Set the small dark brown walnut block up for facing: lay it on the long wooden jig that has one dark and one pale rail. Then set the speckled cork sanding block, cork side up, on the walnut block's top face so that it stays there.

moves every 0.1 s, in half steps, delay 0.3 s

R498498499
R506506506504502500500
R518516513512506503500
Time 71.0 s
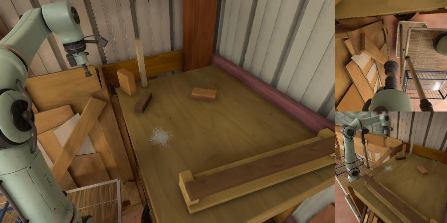C540 R419582404506600503549499413040e417554311

R536530526520512502500
R551542540526516504500
R560552548530518504500
R563554550533518503500
R565556551529516501500
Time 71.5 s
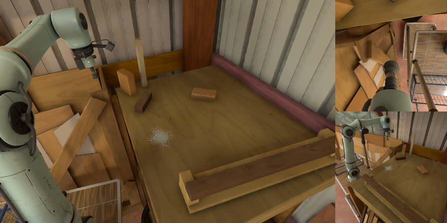C540 R425587409505599513544510410040e418554310

R567556552525518501500
R565558551515518502500
R563558550503518502500
R560558548491518504500
R551558542481518508500
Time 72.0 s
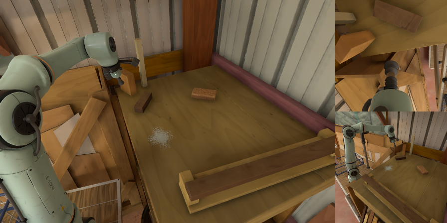C540 R443603423507593537528534410040e420554312

R540552531480516507500
R523540516483512506500
R509524505488506504500
hold
hold
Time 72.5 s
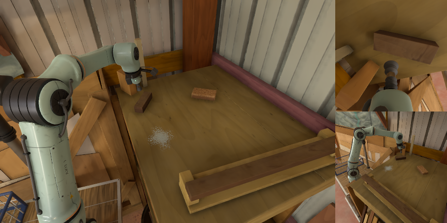C540 R457619434507597524511523403040e423560332

hold
hold
hold
R495496497
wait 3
R501506494493500503500e496506511
